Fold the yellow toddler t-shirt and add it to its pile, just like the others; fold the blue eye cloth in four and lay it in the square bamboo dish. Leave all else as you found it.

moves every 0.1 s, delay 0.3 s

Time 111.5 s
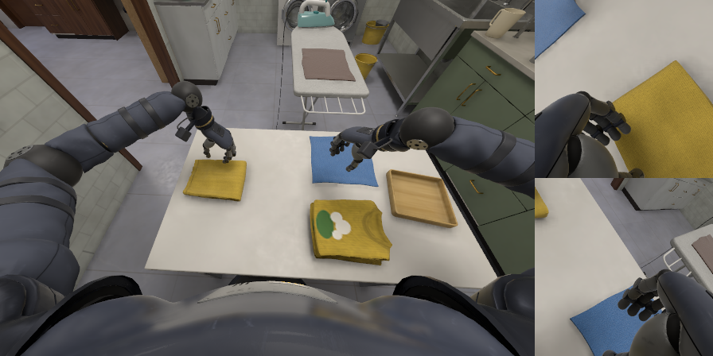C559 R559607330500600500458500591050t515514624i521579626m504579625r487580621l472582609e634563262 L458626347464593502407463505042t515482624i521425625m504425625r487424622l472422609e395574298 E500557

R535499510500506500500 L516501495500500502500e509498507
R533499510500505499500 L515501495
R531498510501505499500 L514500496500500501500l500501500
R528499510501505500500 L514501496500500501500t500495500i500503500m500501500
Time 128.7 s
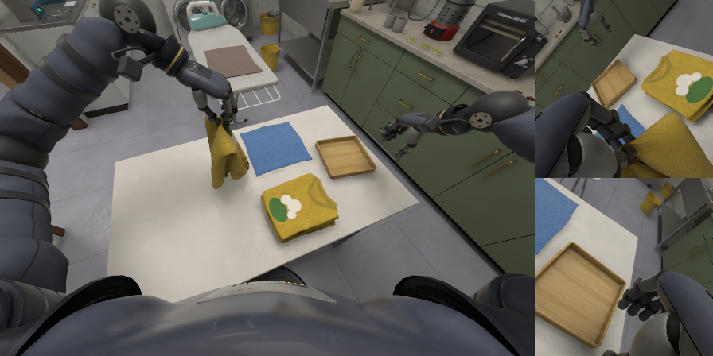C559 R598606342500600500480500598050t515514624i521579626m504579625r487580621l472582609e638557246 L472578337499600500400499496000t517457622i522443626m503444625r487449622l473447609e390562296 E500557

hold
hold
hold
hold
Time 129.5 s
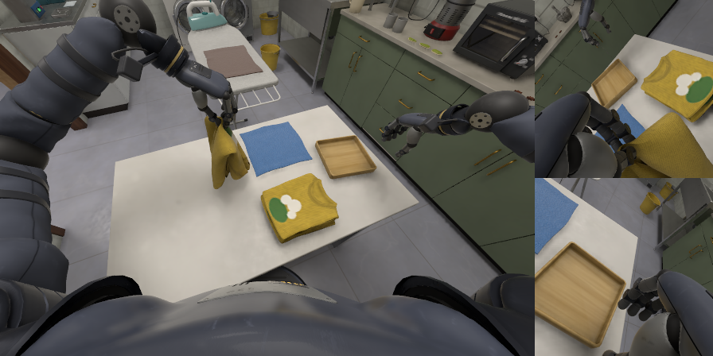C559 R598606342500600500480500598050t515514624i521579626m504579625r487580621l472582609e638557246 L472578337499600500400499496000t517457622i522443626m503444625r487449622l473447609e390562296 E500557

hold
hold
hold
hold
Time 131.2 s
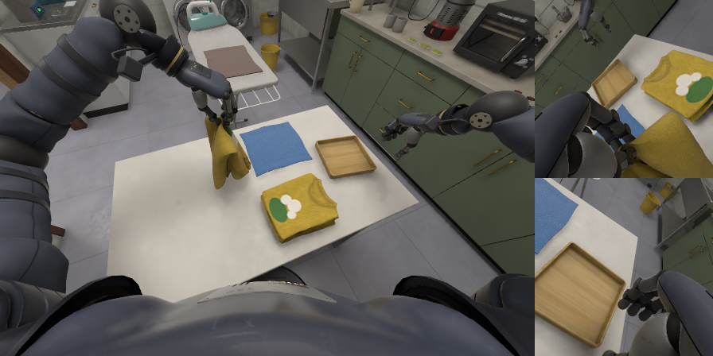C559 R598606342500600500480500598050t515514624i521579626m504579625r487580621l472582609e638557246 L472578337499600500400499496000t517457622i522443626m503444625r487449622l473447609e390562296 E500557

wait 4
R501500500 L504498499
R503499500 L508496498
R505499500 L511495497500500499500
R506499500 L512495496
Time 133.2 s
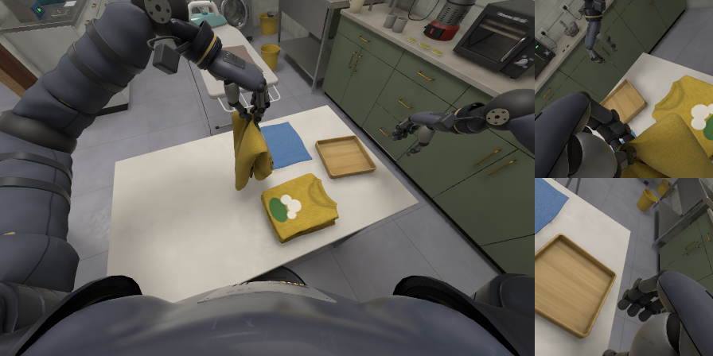C559 R607605342500600500481500598048t515515624i521578626m504578625r487579621l472581609e639556243 L493571332505600502400505497000t517457622i522443626m503444625r487449622l473447609e401559305 E500557

R511499500 L527498494501501497500
R511498501500501500500t500501500i500499500l500499500 L529499493501500497500
R511498501 L531499493502500497500
R511498500r500499500 L531499492502500497500
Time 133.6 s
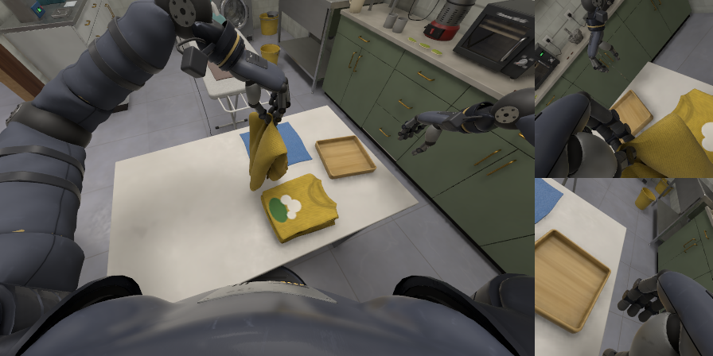C559 R611605342500600500482500598047t515516624i521578626m504578625r487578621l472581609e639555242 L504570329509600503400509497000t517457622i522443626m503444625r487449622l473447609e408558309 E500557

R512499500500501500500 L532499492501500497500
R512499500m500499500 L532499492501500497500
R511499501l501499500 L532499493501501496500
R511498501t500501500i500499500r500499500 L531499494502501496500
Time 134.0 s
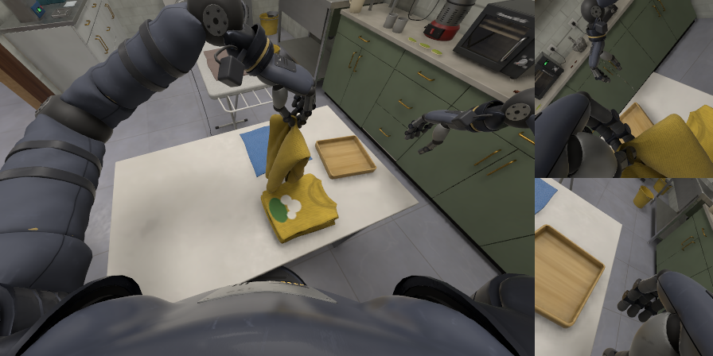C559 R616604343499600500483500599046t515516624i521577626m504577625r487578621l472580609e639555241 L517569326513599505401513498000t517457622i522443626m503444625r487449622l473447609e416558312 E500557

R511498501500501500500 L530500495502500497500e521495505
R511498500l500499500 L528500496501500497500
R511498500 L527499497501500497500
R511498500500501499500t500501500i500499500 L525499500502500497500
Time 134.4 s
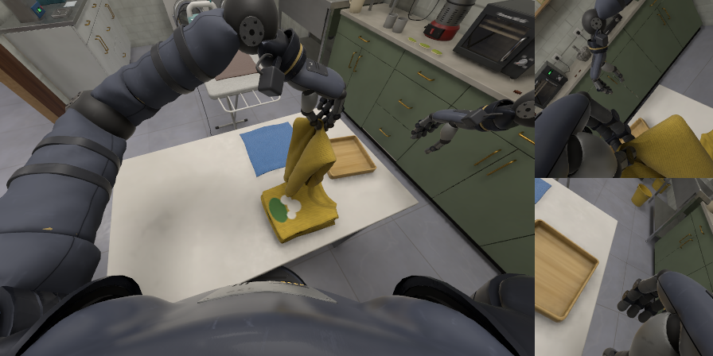C559 R621603343499600500484500599045t515517624i521577626m504576625r487577621l473579609e639554241 L531569323517598507402517499000t517457622i522443626m503444625r487449622l473447609e427558315 E500557

R510499501m500499500 L523500501502501496500
R511499501500501500500 L521500503502501496500
R510499500 L519500503502500496500
R510498500r500499500l500499500 L518500503502500496500
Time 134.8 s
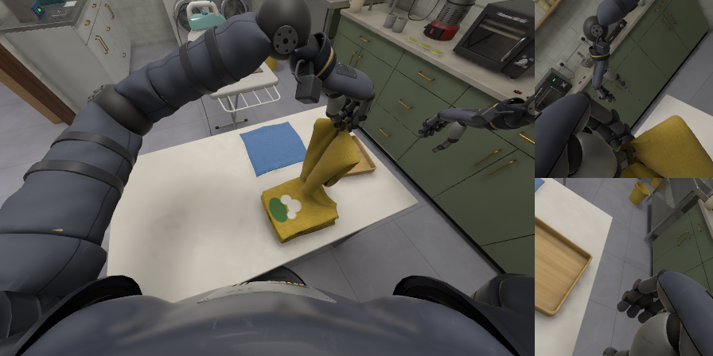C559 R626603343500600500485500599044t515517625i521576626m504576625r488577622l473578609e639554240 L543569322521597509402521499000t517457622i522443626m503444625r487449622l473447609e436556317 E500557

R509498500 L517501502501500496500
R509499501500501500500 L516501502501500496500
R509499501 L515502502502500496500
R508499500t500501500m500499500 L514502503502501497500
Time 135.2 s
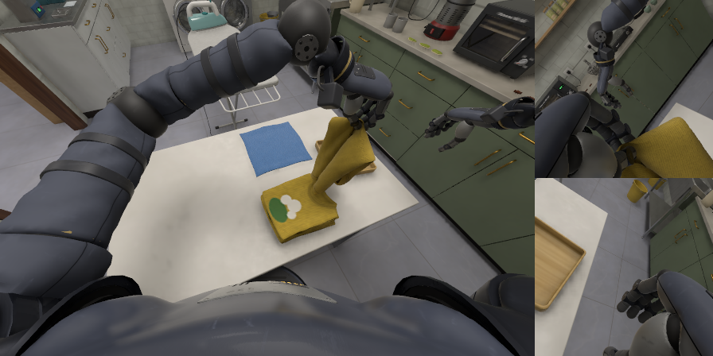C559 R631602343500600500486500599043t515518625i521575626m504576625r488576622l473578609e639554240 L552569323526596511404526501000t517457622i522443626m503444625r487449622l473447609e442558317 E500557

R508499500 L512502502502501497500
R508499500 L512501501501500497500
R507499500500501500500 L510501502501500497500
R506499500i500499500r500499500 L509501502501500497500
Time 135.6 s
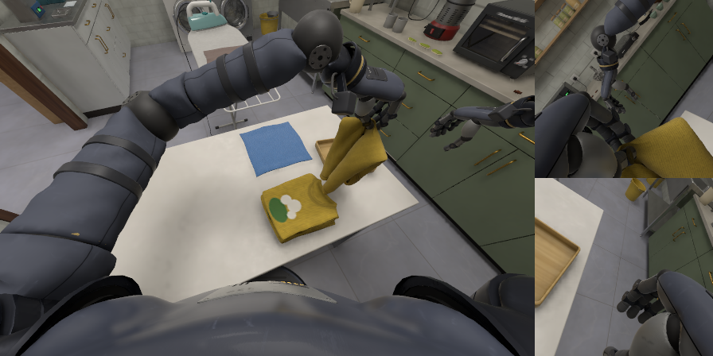C559 R635602343500600500487500599042t515518625i521575626m504575625r488576622l473578609e639554240 L559570324531594512405531502000t517457622i522443626m503444625r487449622l473447609e447560317 E500557

R505499500 L508501501501500497500
R505499500 L507501501501500498500
R504499500 L506501501501500498500
R503499500 L505501501
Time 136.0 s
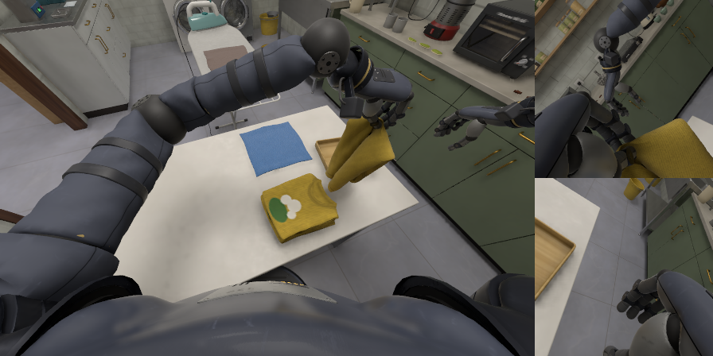C559 R638602343499600500488500599041t515519625i521575626m504575625r488576622l473578609e639554241 L564570325535593514406535503000t517457622i522443626m503444625r487449622l473447609e450561317 E500557

R502499500
hold
hold
hold
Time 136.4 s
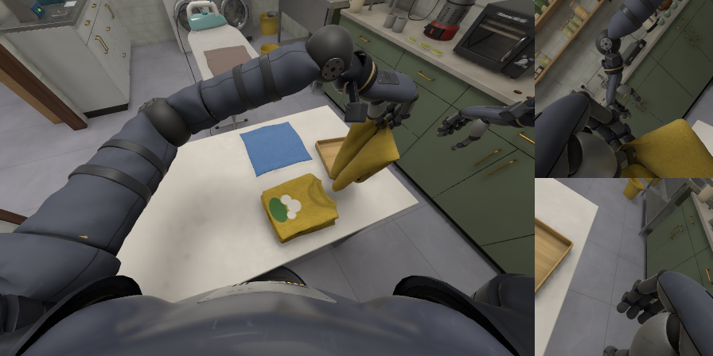C559 R640601344499600500488500599041t515519625i521574626m504575625r488575622l473578609e639554241 L567571326538591515407538503000t517457622i522443626m503444625r487449622l473447609e452563316 E500557

hold
hold
hold
hold
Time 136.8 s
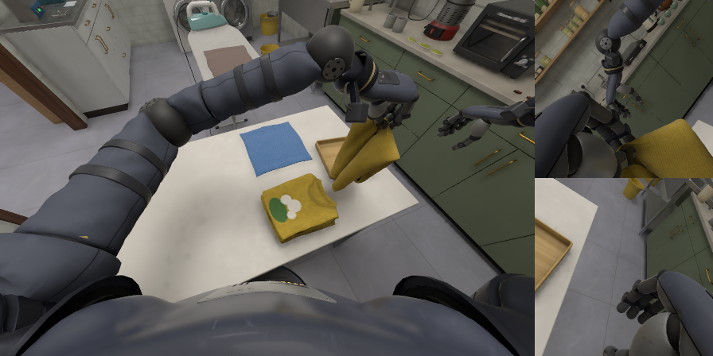C559 R640601344499600500488500599041t515519625i521574626m504575625r488575622l473578609e639554241 L567571326538591515407538503000t517457622i522443626m503444625r487449622l473447609e452563316 E500557

hold
hold
hold
hold
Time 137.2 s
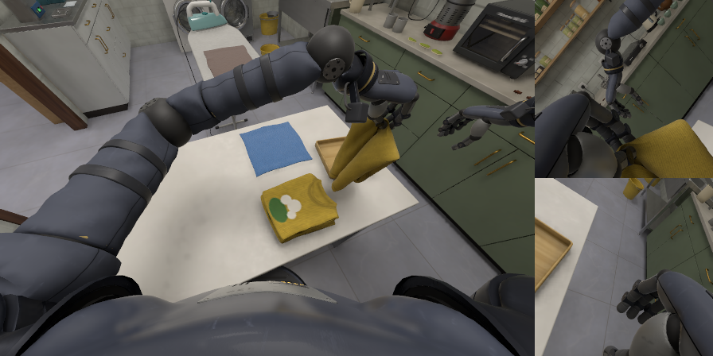C559 R640601344500600500488500599041t515519625i521574626m504575625r488575622l473578609e639554241 L567571326538591515407538503000t517457622i522443626m503444625r487449622l473447609e452563316 E500557

hold
hold
hold
hold
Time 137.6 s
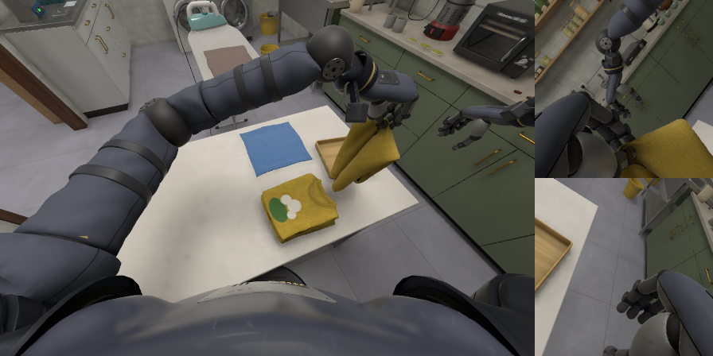C559 R640601344500600500488500599041t515519625i521574626m504575625r488575622l473578609e639554241 L567571326538591515407538503000t517457622i522443626m503444625r487449622l473447609e452563316 E500557

hold
hold
hold
hold
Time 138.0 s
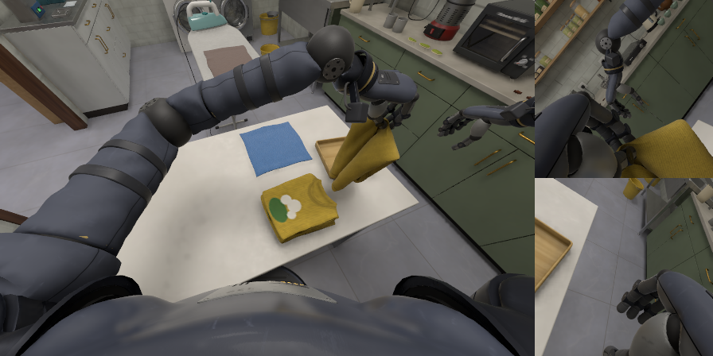C559 R640601344500600500488500599041t515519625i521574626m504575625r488575622l473578609e639554241 L567571326538591515407538503000t517457622i522443626m503444625r487449622l473447609e452563316 E500557

hold
hold
hold
hold
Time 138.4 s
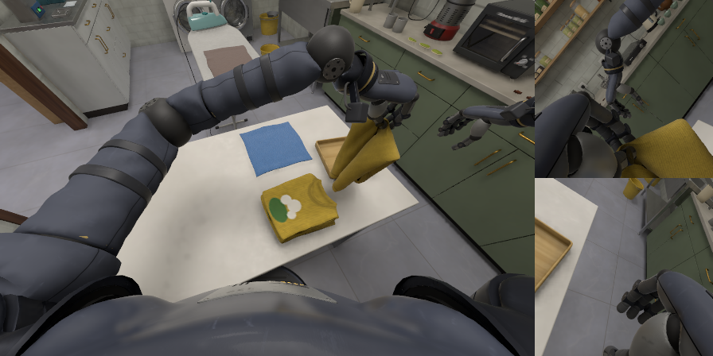C559 R640601344500600500488500599041t515519625i521574626m504575625r488575622l473578609e639554241 L567571326538591515407538503000t517457622i522443626m503444625r487449622l473447609e452563316 E500557

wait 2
L500503500
L500506500
L500508500501500499500
L500509500
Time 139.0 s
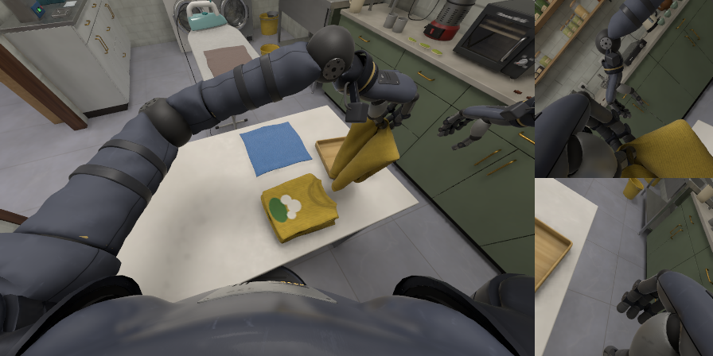C559 R640601344500600500488500599041t515519625i521574626m504575625r488575622l473578609e639554241 L567571326538591515407538503000t517457622i522443626m503444625r487449622l473447609e452563316 E500557

L499510499
L499511499
L500511500
L500509500500500499500
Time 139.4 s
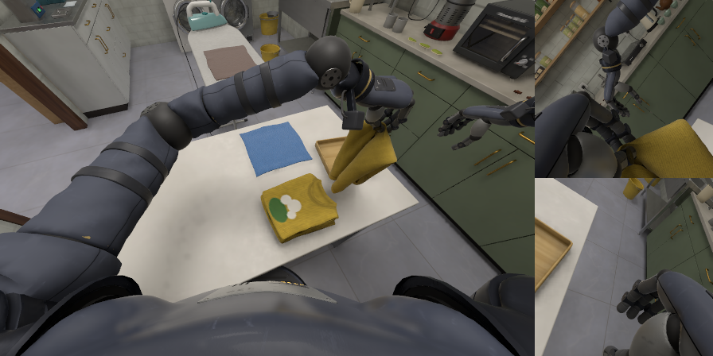C559 R640601344500600500488500599041t515519625i521574626m504575625r488575622l473578609e639554241 L567574326538591516408538503000t517457622i522443626m503444625r487449622l473447609e451565316 E500557

L499507500
L497506499501500499500e494503500
L495505498501500499500e492503500
L493505497501500498500e490506499
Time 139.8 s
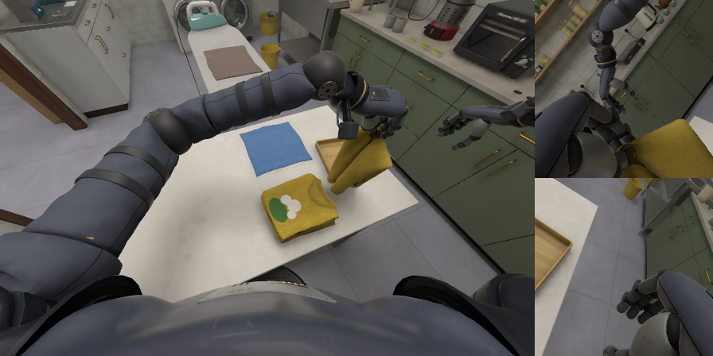C559 R640601344500600500488500599041t515519625i521574626m504575625r488575622l473578609e639554241 L567579326539591516408539503000t517457622i522443626m503444625r487449622l473447609e451568316 E500557

L490504495e488506499
L487504495500500498500
L484503494
L482503493501500498500
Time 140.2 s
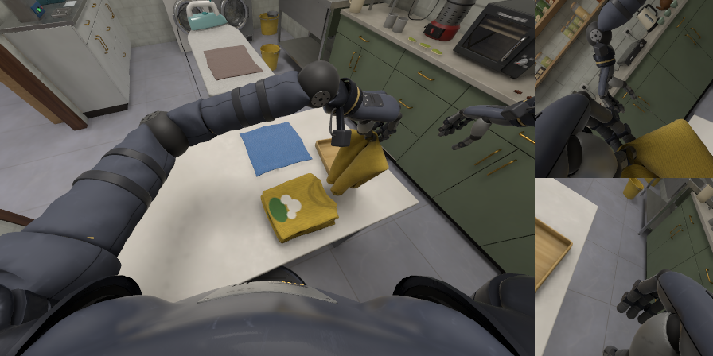C559 R640601344499600500488500599041t515519625i521574626m504575625r488575622l473578609e639554241 L566581325541590517409541504000t517457622i522443626m503444625r487449622l473447609e448570315 E500557

L480503491
L479504491501500498500
L479504491
L479504492500501498500
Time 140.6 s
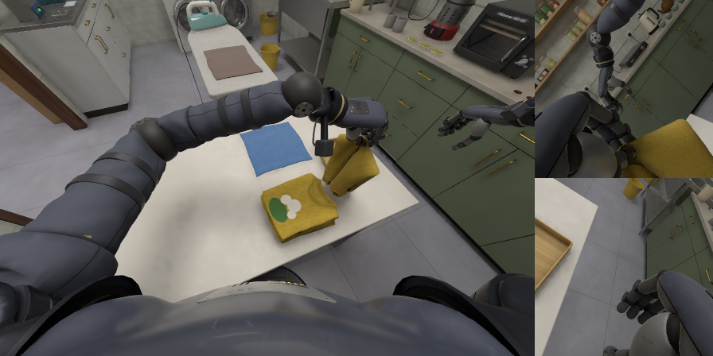C559 R640601344499600500488500599041t515519625i521574626m504575625r488575622l473578609e639554241 L559583323543589517410543504000t517457622i522443626m503444625r487449622l473447609e440573315 E500557

L481505492500501498500
L482507492501500498500
L483507493
L483508493501500498500
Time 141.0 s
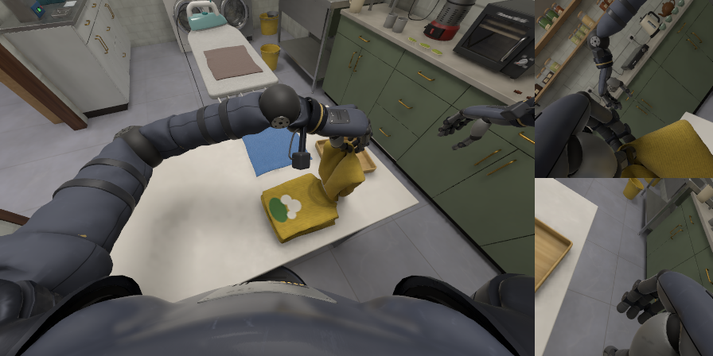C559 R640601344499600500488500599041t515519625i521574626m504575625r488575622l473578609e639554241 L551584319546587518411546505000t517457622i522443626m503444625r487449622l473447609e431577313 E500557

L483508493
L483509493500500498500
L483510493501500498500
L483511493
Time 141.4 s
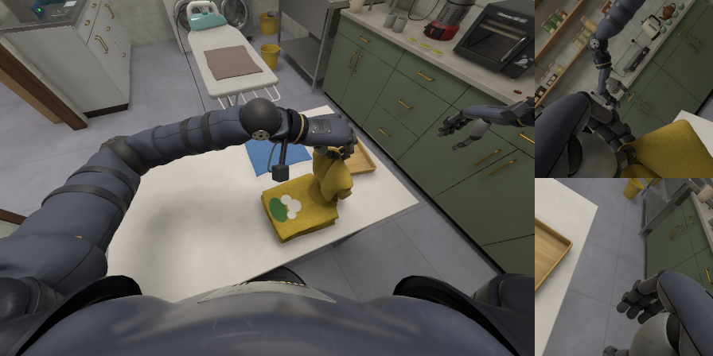C559 R640601344499600500488500599041t515519625i521574626m504575625r488575622l473578609e639554241 L543588316548585519412548505000t517457622i522443626m503444625r487449622l473447609e422581309 E500557

L484511493501500499500
L484512493500500498500
L484513493500500498500
L484512494501500498500
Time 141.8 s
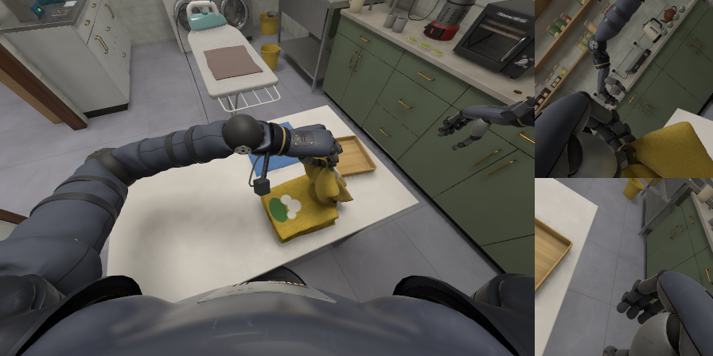C559 R640601344499600500488500599041t515519625i521574626m504575625r488575622l473578609e639554241 L536592313550584520414550506000t517457622i522443626m503444625r487449622l473447609e414585305 E500557

L485512494501501498500
L485512494
L485512494501500498500
L486513494
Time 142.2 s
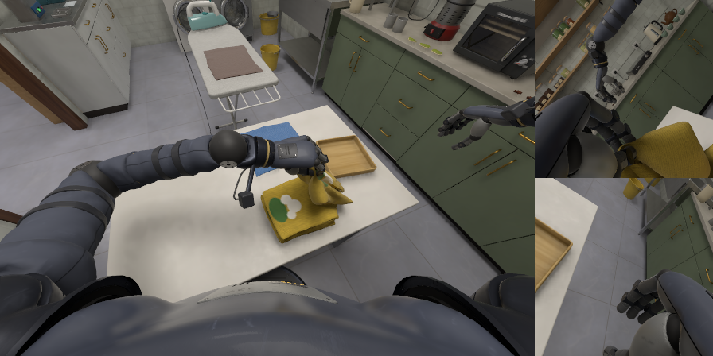C559 R640601344499600500488500599041t515519625i521574626m504575625r488575622l473578609e639554241 L529597311553582521415553506000t517457622i522443626m503444625r487449622l473447609e406589299 E500557

L486514494500500498500
L487514494500500498500
L487514495
L488514495501500499500
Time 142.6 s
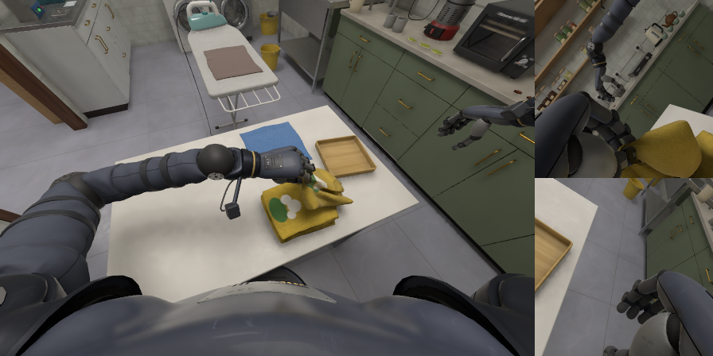C559 R640601344499600500488500599041t515519625i521574626m504575625r488575622l473578609e639554241 L523602308555581522417555507000t517457622i522443626m503444625r487449622l473447609e398590293 E500557

L488514495501500499500
L488514495501500498500
L488513495
L489514495500500499500
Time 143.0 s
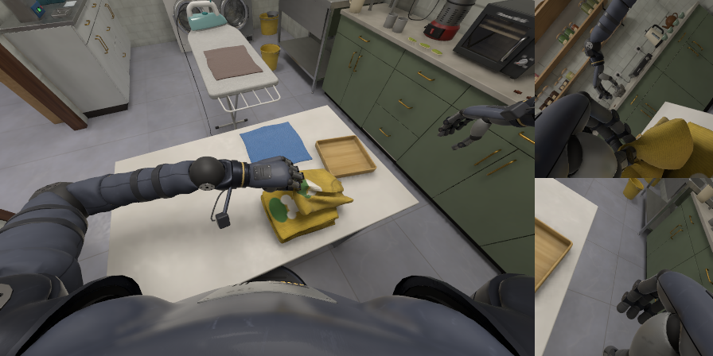C559 R640601344499600500488500599041t515519625i521574626m504575625r488575622l473578609e639554241 L517608306557579523418557507000t517457622i522443626m503444625r487449622l473447609e392591286 E500557

L489514496500500499500
L490513496
L490512496501500499500
L490512496501500498500
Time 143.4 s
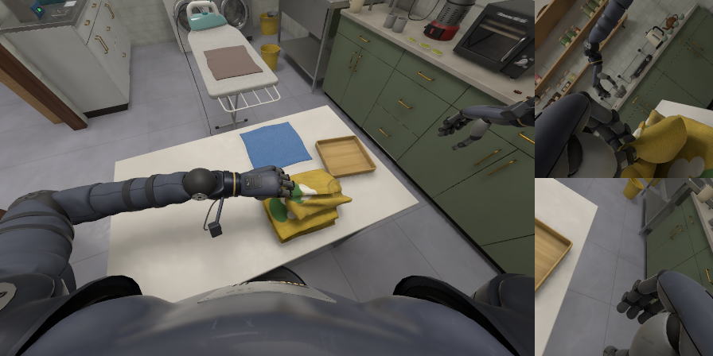C559 R640601344500600500488500599041t515519625i521574626m504575625r488575622l473578609e639554241 L513614304558578523419558508000t517457622i522443626m503444625r487449622l473447609e387590281 E500557

L491512496
L491511496500501499500
L492511496500501499500
L492510498501500499500
